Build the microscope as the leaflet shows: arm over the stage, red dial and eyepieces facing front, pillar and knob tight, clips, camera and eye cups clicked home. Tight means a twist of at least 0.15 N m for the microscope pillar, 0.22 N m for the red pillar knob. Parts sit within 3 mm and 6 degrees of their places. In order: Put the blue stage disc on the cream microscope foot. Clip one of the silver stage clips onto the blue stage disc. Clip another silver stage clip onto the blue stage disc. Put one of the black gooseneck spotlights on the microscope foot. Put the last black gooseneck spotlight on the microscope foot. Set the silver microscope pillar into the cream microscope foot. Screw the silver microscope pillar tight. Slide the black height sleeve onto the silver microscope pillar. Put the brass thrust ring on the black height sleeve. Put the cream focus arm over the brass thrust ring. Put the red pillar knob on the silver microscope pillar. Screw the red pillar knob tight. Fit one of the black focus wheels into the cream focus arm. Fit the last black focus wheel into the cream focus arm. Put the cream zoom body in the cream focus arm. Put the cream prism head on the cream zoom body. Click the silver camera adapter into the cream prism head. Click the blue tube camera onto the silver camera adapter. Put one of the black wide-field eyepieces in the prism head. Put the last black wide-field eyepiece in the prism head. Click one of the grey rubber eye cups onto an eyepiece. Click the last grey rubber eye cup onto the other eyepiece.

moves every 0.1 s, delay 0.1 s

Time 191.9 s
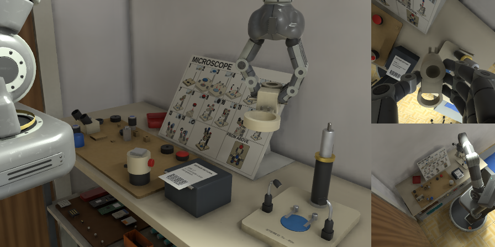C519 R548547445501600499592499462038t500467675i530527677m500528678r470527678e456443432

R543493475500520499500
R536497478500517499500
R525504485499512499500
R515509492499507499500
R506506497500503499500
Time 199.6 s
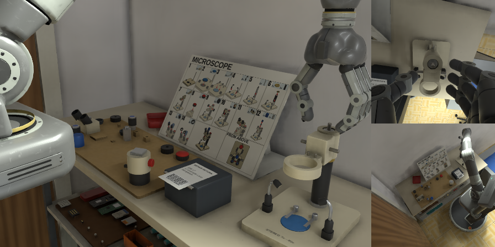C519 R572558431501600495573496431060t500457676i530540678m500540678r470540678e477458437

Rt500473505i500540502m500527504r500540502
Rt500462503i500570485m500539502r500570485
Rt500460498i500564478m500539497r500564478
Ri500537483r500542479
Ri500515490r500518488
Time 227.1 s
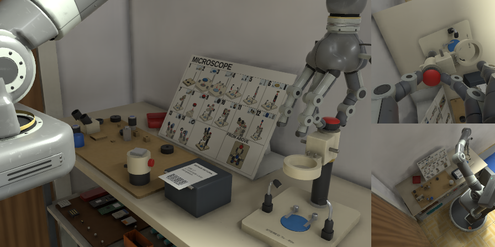C519 R574560434500600499407500463031t500469675i530594676m500523677r470595676e479475455

R499499502501497500500t500498500m500501500r500500499
Rt500498500m500502500
R499500501500495500500t500497500m500503500r500501500
R500500500500490500500t500495500i500510495m500509500r500509496
R500500499500479500500t500495500i500516492m500509500r500520490
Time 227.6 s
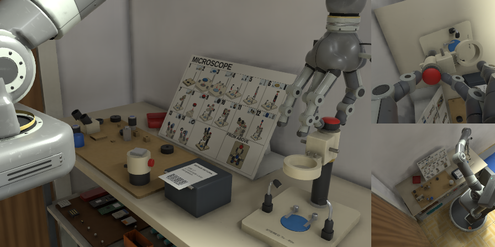C519 R574560435500600500409500458037t500465676i530594676m500526678r470595675e478474455

R501500499500467500500t500498500i500522488m500506500r500518490
R501500499500457500500t500501500i500516490r500516489
R501499499500450500500t500502500i500513490r500512491
R501499499500447500500i500508493r500509493
R501499500500447500500i500506495r500506495
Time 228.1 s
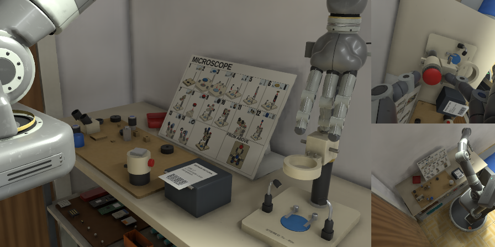C519 R574560434500600500456500410048t500463676i530618663m500534678r470619662e479468447

R501500500500447500500i500503497
R501500500501447500500
R501500500501447500500i500501499
R501499500500447500500
R500500501500447500500
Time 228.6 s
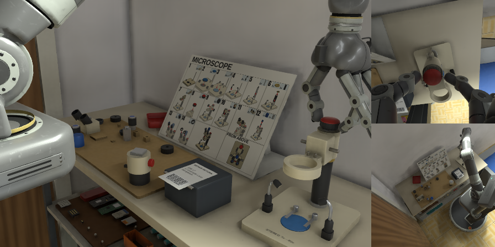C519 R575560434500600500555500417047t500463676i530624657m500534678r470625657e480462437

R500500501500446500500
R500500501500447500500
R500499501500447500500
R500500501500447500500
R500500501500447500500
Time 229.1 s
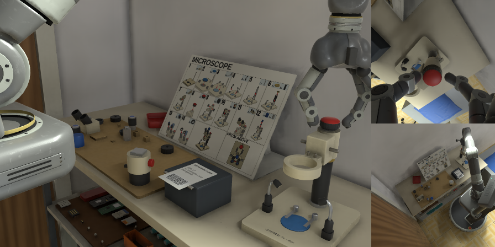C519 R575560435500600500600500505047t500463676i530625657m500534678r470625657e482458428

R499500501500447500500
R499500501500447500500
R499500501500447500500e502499490
R499500501500447500500
R498500501500447500500
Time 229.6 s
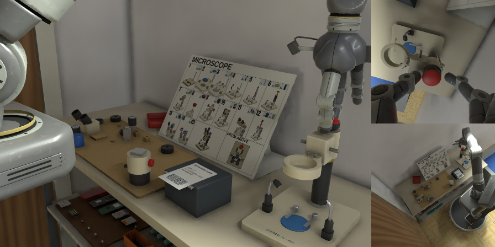C519 R575560435500600500546500589047t500463676i530625657m500534678r470625657e483457420

R499499499500448500500
R499499499500453500500
R499500500500461500500
R499500500500477500500
R500500500
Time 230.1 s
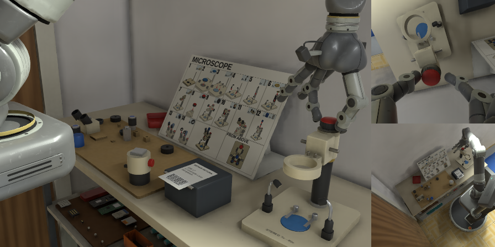C519 R574560436500600500456500590047t500463676i530625657m500534678r470625657e484456413

hold
hold
Rt500504500m500495500
R500500500500502500500t500505500
Rm500495500
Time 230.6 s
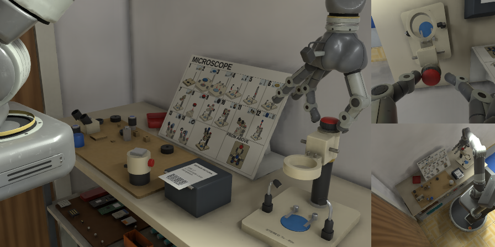C519 R574560436500600500451500587046t500464676i530625657m500533678r470625657e484456413

R500500500500502500500t500499500m500495500
Rm500495500
R499500501500502500500m500495500
R500500501500505500500m500495500
R500499500500510500500m500494500
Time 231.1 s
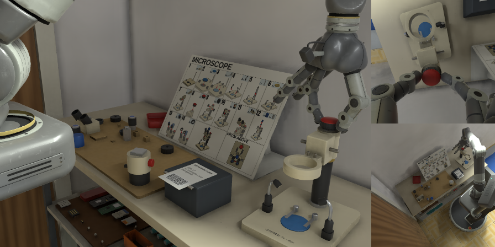C519 R574560436500600500454500589038t500464676i530625657m500525678r470625657e484456413

R500500500500521500500t500506499i500499501m500491497r500499501
R501500500500533500500t500519495i500495505m500474489r500495505
R502500499500543500500t500529489i500493506m500460478r500493506
R502500499500550500500t500530488i500493506m500457475r500492507
R501499499500553500500t500531488i500492506m500456475r500491507
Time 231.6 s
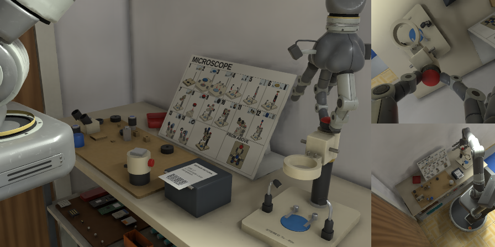C519 R574560436500600500502500600031t500467675i530621660m500522678r470620661e483456417

R501499499500553500500i500492506r500493505
R500499498500554500500i500492506r500494504
R500499498500554500500i500492505m500455475r500495503
R500499498500553501500i500492505m500456476r500495503
R499499498500553501500i500493504r500494503
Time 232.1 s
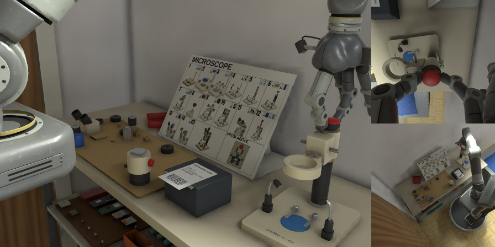C519 R575560435501600500587499549030t500469675i530609669m500522678r470609669e482458424

R498499498499553500500i500493504r500494503
R498499498499553500500r500495503e496504519
R497499499500553501500t500529489i500495502r500494503
R497499499500553501500
R497499499500553500500i500497501r500497501
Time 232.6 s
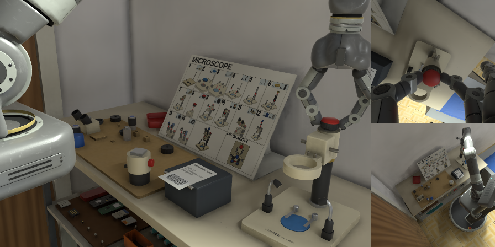C519 R576560435500600500587500450030t500469675i530600674m500522678r470601674e481460433

R496499500500553500500i500496501m500455475r500497501
R496499500501553500500
R496499500501553501500
R496499501500553501500
R497499502500553500500
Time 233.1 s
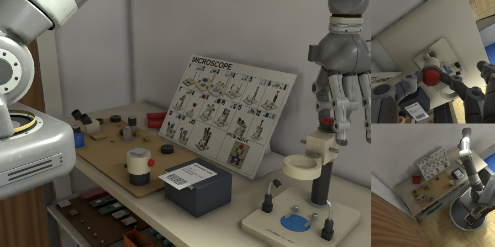C519 R575560434500600500502500400030t500469675i530594676m500522678r470596676e480464442

R497499502500553500500e497514521
R497499502501553500500
R498500503501548500500
R498499503500539500500
R499499503500523500500
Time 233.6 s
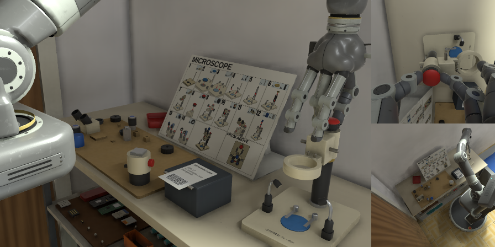C519 R574560434500600500417500444030t500468675i530594676m500522678r470596676e479472453

hold
hold
hold
R500500500500500500500
hold
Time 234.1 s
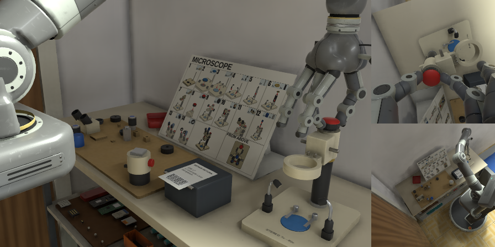C519 R574560434500600499407500463030t500469675i530594676m500522678r470596676e479474455

hold
hold
R500500500500500500500
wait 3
R499499501501499500500t500521493m500467485r500499500
R499499502501497500500t500506499m500490497r500499500
